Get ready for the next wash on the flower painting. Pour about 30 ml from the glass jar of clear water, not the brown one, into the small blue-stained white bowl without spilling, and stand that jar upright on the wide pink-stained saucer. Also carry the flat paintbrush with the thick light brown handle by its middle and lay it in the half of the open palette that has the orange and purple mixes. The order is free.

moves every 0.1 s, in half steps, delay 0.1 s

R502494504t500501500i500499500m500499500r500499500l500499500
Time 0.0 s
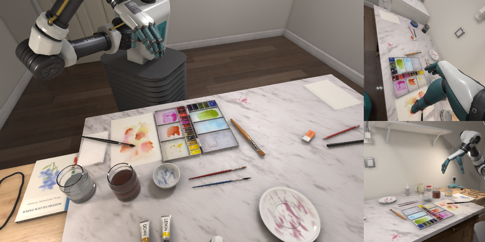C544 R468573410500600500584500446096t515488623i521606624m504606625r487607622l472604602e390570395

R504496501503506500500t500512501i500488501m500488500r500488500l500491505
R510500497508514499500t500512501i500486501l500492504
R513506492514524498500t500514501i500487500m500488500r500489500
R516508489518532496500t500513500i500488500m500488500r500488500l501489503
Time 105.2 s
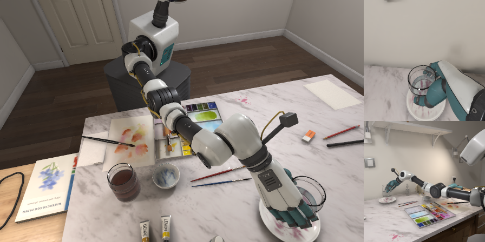C544 R562620304566575506509501400069t516506624i521589625m504590626r487586622l472581609e478607385

hold
hold
hold
hold
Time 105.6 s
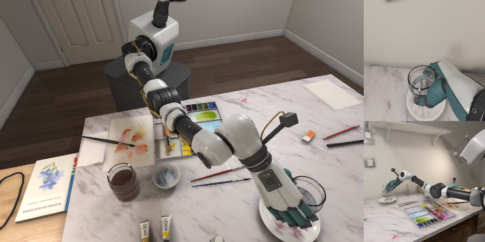C544 R562620304566575506509501400069t516506624i521589625m504590626r487586622l472581609e478607385

hold
hold
hold
hold
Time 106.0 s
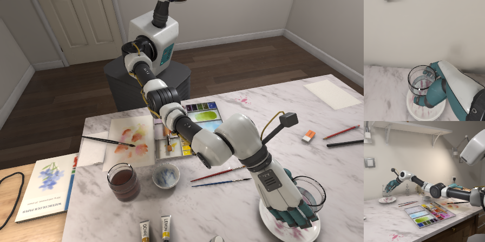C544 R562620304566575506509501400069t516506624i521589625m504590626r487586622l472581609e478607385

hold
hold
hold
hold
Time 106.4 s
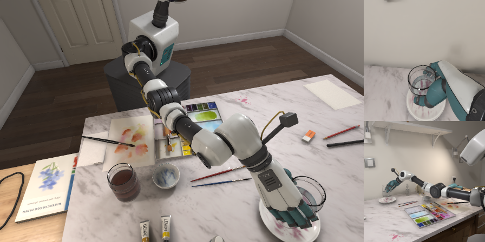C544 R562620304566575506509501400069t516506624i521589625m504590626r487586622l472581609e478607385

hold
hold
Rt504548488r500494500
hold
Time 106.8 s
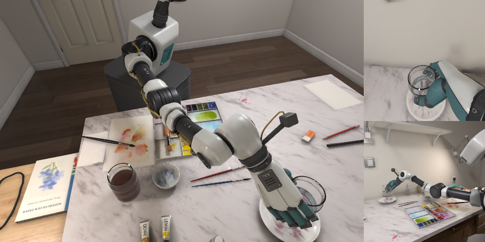C544 R562620304566575506509501400069t516506624i521589625m504590626r487586622l472581609e478607385

hold
hold
hold
hold
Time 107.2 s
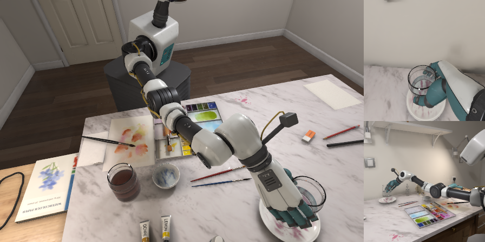C544 R562620304566575506509501400069t518506624i521589625m504589626r487585622l472581609e478607385

hold
hold
hold
hold
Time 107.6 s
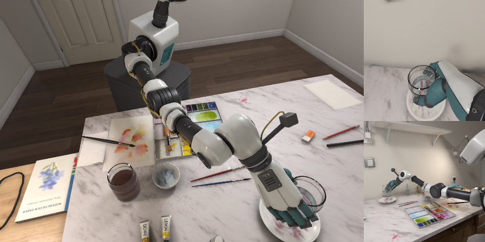C544 R562620304566575506509501400069t518506624i521589625m504589626r487585622l472581609e478607385

hold
Rt501548488r501495499
hold
hold
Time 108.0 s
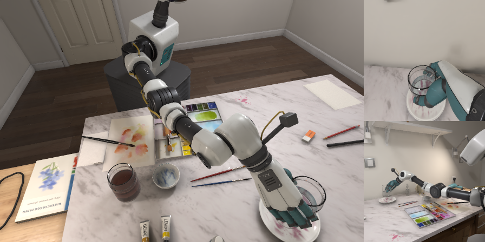C544 R562620304566575506509501400069t518506624i521589625m504589626r487585622l472581609e478607385

hold
hold
hold
hold
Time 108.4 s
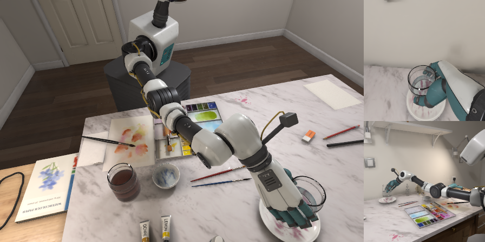C544 R562620304566575506509501400069t517506624i521589625m504589626r487585621l472581609e478607385

hold
hold
hold
hold
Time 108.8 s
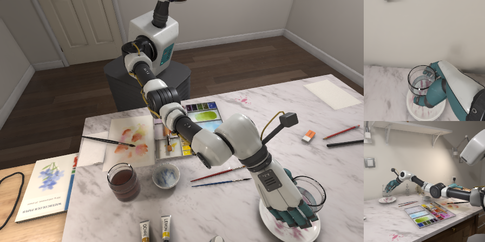C544 R562620304566575506509501400069t517506624i521589625m504589626r487585621l472581609e478607385

hold
hold
hold
hold
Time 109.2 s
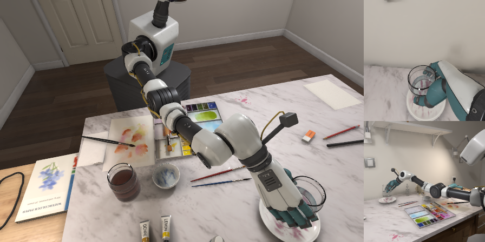C544 R562620304566575506509501400069t517506624i521589625m504589626r487585621l472581609e478607385

hold
hold
hold
hold
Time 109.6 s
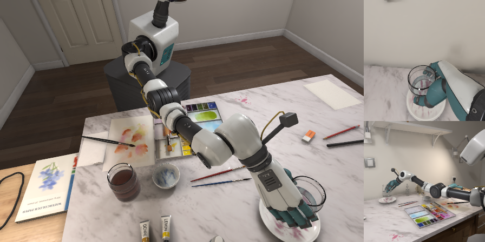C544 R562620304566575506509501400069t517506624i521589625m504589626r487585621l472581609e478607385

hold
hold
hold
hold
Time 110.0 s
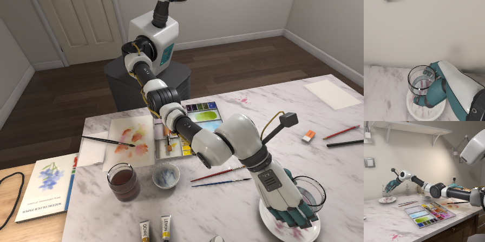C544 R562620304566575506509501400069t517506624i521589625m504589626r487585621l472581609e478607385

hold
hold
hold
hold
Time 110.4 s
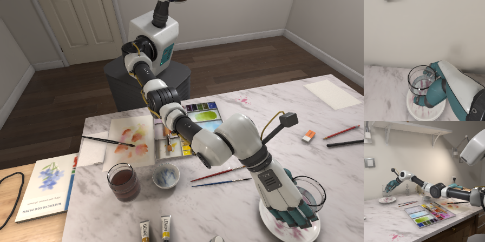C544 R562620304566575506509501400069t517506624i521589625m504589626r487585621l472581609e478607385

hold
hold
hold
hold
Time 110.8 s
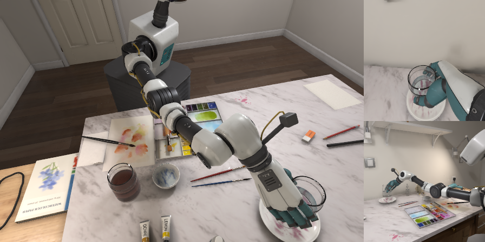C544 R562620304566575506509501400069t517506624i521589625m504589626r487585621l472581609e478607385

hold
hold
hold
hold
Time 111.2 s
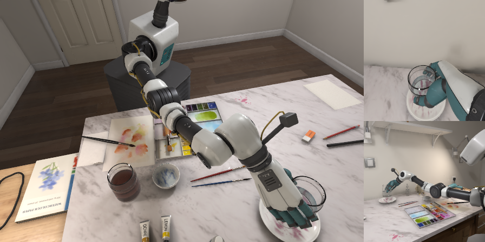C544 R562620304566575506509501400069t517506624i521589625m504589626r487585621l472581609e478607385

hold
hold
Rt501548488m501483497r502494500
hold
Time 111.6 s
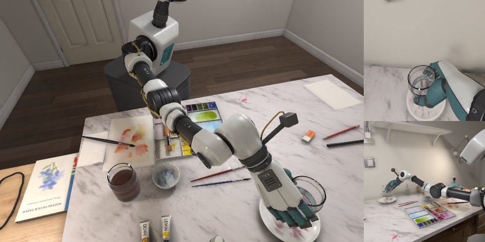C544 R562620304566575506509501400069t517506624i521589625m504589626r487585621l472581609e478607385

hold
hold
hold
hold
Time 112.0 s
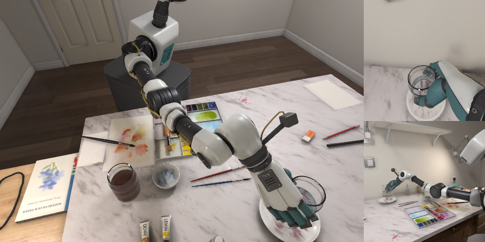C544 R562620304566575506509501400069t516506624i521589625m504590626r488586622l472581609e478607385

hold
hold
hold
hold
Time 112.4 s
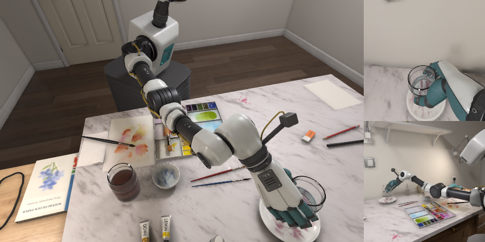C544 R562620304566575506509501400069t516506624i521589625m504590626r488586622l472581609e478607385

hold
hold
hold
hold
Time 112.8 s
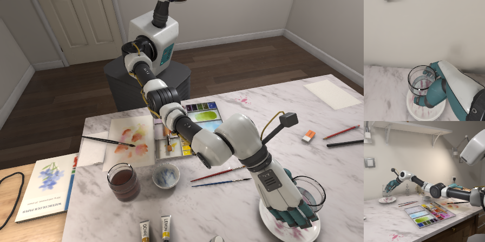C544 R562620304566575506509501400069t516506624i521589625m504590626r488586622l472581609e478607385

hold
hold
hold
hold
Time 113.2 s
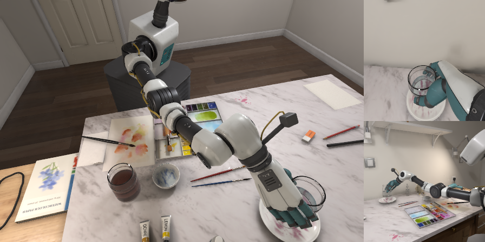C544 R562620304566575506509501400069t516506624i521589625m504590626r488586622l472581609e478607385

hold
R496500505t503548488i498472497r501494500
R498510506
R498522506
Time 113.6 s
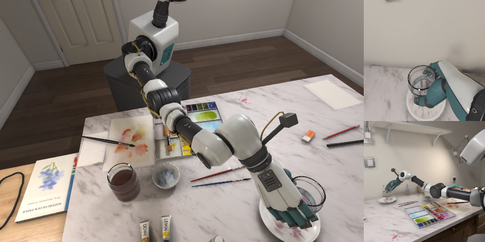C544 R562621304566575506509500400069t516506624i521589625m504590626r487586622l472581609e478608385

R498528506
R497532508
R495530506
R495524506
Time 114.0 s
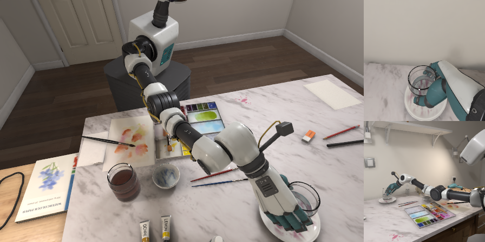C544 R562628304566575506509501400069t516506624i521589625m504590626r487586622l472581609e477612385

R496514505
hold
hold
hold
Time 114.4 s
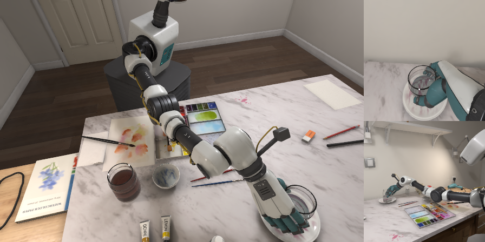C544 R562631304566575506509500400069t517506624i521589625m504589626r487585622l472581609e477615385

hold
hold
R498498506t501537493i499479498m501487498r501496500
Rt500513500i500493500m500496500r500499500
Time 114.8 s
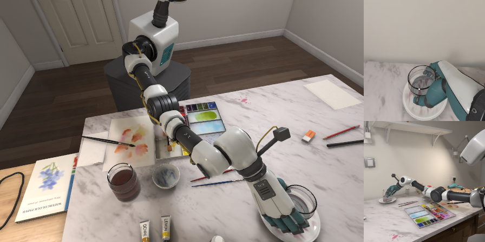C544 R562631304566575506509500400069t517506624i521589625m504589625r487585622l472581609e477615385

Rt500499500i500501500m500501500r500501500l500501500
Rt500497500i500503500m500503500r500504500l500504500
Rt500497500i499505500m500505500r500506500l500506500
Rt499484498i499512500m500516500r500514500l500514497
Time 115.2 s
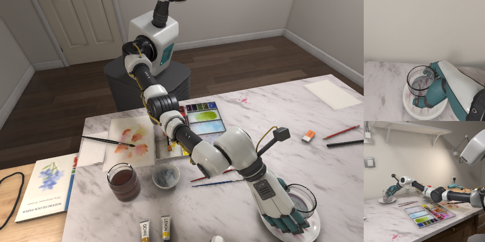C544 R562631304566575506509500400075t517501624i521591625m504592626r487588622l472585609e477615385

Rt498481497i500511500r500514500l500516494
Rt498489498l500512494
Rt499499500i501504499r500507499l500508496
Rt500503501
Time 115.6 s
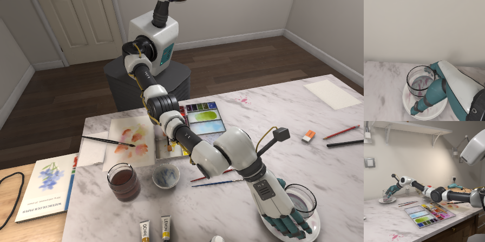C544 R562631304566575506509500400096t515484622i521604625m504606626r487603622l473599605e477615385

R498494503
R495490504
R489486504t500501500
R480478503
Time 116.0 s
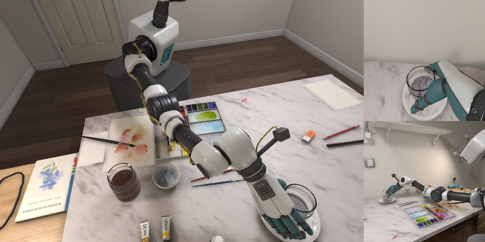C544 R562631304566575506509501400096t516487623i521606624m504607626r487606621l472604602e477615385

R473470502
R466460502
R459454502
R453448500
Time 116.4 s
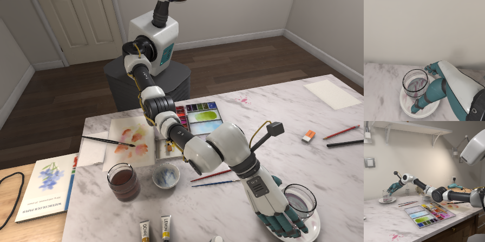C544 R557626304566575506509500400096t515488623i521606624m504607626r487606621l472604602e474616384

R450446500
R447442500
R447444500
R453450500
